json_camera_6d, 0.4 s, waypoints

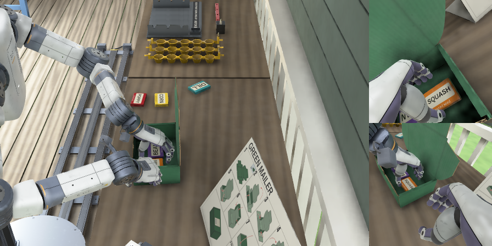R -140 169 1470, -25 54 80, 78 -38 50, 46, tips 15 16 124, 21 77 125, 4 77 125, -12 77 121, -28 80 109. L -99 125 1665, 2 81 59, -100 5 -4, 70, tips 15 -4 125, 21 -89 125, 4 -90 126, -13 -90 121, -28 -91 108. Base. Camera 1135, -1 -81 -59
{"right": {"position": [-0.140, 0.169, 1.470], "rotation": [-0.575, -0.752, 0.324, 0.779, -0.381, 0.498], "gripper": 0.046, "thumb": [0.015, 0.016, 0.124], "index": [0.021, 0.077, 0.125], "middle": [0.004, 0.077, 0.125], "ring": [-0.012, 0.077, 0.121], "little": [-0.028, 0.080, 0.109]}, "left": {"position": [-0.099, 0.125, 1.665], "rotation": [0.062, 0.588, -0.806, -0.998, 0.051, -0.040], "gripper": 0.070, "thumb": [0.015, -0.004, 0.125], "index": [0.021, -0.089, 0.125], "middle": [0.004, -0.090, 0.126], "ring": [-0.013, -0.090, 0.121], "little": [-0.028, -0.091, 0.108]}, "base": [0.000, 0.000, 0.000]}

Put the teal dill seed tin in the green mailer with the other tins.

{"right": {"position": [-0.140, 0.169, 1.470], "rotation": [-0.575, -0.752, 0.324, 0.779, -0.381, 0.498], "gripper": 0.046, "thumb": [0.015, 0.016, 0.124], "index": [0.021, 0.077, 0.125], "middle": [0.004, 0.077, 0.125], "ring": [-0.012, 0.077, 0.121], "little": [-0.027, 0.079, 0.109]}, "left": {"position": [-0.100, 0.104, 1.652], "rotation": [0.062, 0.588, -0.806, -0.998, 0.051, -0.040], "gripper": 0.072, "thumb": [0.015, -0.002, 0.125], "index": [0.021, -0.091, 0.125], "middle": [0.004, -0.092, 0.126], "ring": [-0.013, -0.092, 0.121], "little": [-0.027, -0.093, 0.108]}, "base": [0.000, 0.000, 0.000]}
